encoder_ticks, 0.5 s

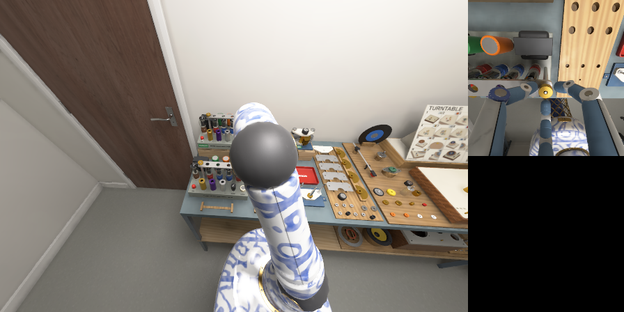R joints -56 25 -50 105 22 60 118, 472 123 1061, 0 0 -100, -50 -87 0, 32, tips 0 -24 147, 21 12 147, -21 11 147. Torso joints 591. Base. Head 3 48. Camera 19 155 1613, 67 4 -74, 5 -100 0
1406,2336,1477,3245,2300,2729,3387,32,0,-24,147,21,12,147,-21,11,147,591,0,0,2048,2084,2594

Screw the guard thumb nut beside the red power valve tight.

1473,2306,1569,3241,2246,2720,3050,32,0,-24,146,21,12,147,-21,11,147,590,0,0,2048,2084,2594
